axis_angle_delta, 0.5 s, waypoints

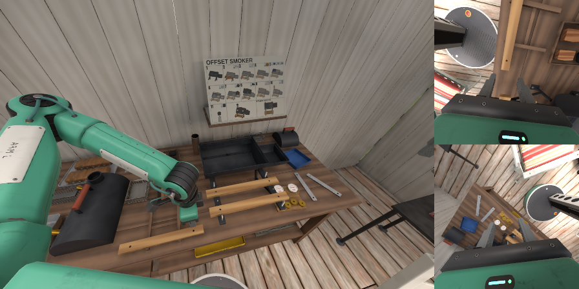R 405 -453 437, 0 -1 -100, -94 35 0, 52. L 344 117 160, 0 -1 -100, 95 32 0, 48. Base. Head 6 41. Camera 138 7 676, 75 8 -66, 10 -99 0

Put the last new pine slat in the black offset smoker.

right position: 0.0 0.0 0.0
left position: -1.8 4.7 -6.0; rotation: 0.13 0.28 0.95 0.5
base: 0.0 0.0 0.0
head: -0.1 0.0
